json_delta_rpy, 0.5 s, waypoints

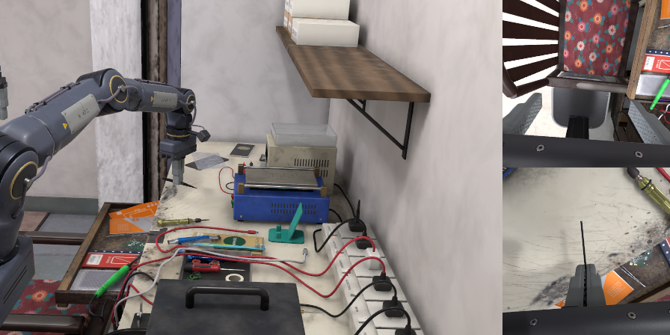R 645 -454 73, 0 0 -100, -87 49 0, 1. L 446 -13 294, 0 0 -100, 0 -100 0, 110. Camera -858 -594 651, 94 -4 -33, -2 -100 5

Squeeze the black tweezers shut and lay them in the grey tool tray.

{"right": {"position": {"x": -83.6, "y": -0.6, "z": 9.5}, "rotation": {"roll": -0.1, "pitch": -0.3, "yaw": 11.2}, "grip": 0.00}, "left": {"position": {"x": 0.0, "y": 0.2, "z": 0.0}, "rotation": {"roll": -0.1, "pitch": -0.1, "yaw": 0.0}}}
